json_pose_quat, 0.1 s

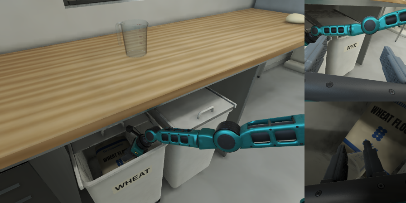R 715 -286 562, 65 12 -75, 2 -99 -14, 30. L 412 62 885, -5 -100 -7, -100 5 2, 94. Camera 457 176 1274, 20 -77 -61, -97 -23 -2
{"right": {"position": [0.715, -0.286, 0.562], "rotation": [0.069, -0.935, 0.013, -0.347], "gripper": 0.030}, "left": {"position": [0.412, 0.062, 0.885], "rotation": [0.501, 0.509, -0.525, 0.463], "gripper": 0.094}}

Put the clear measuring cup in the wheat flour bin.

{"right": {"position": [0.712, -0.294, 0.583], "rotation": [0.044, -0.939, -0.024, -0.341]}}
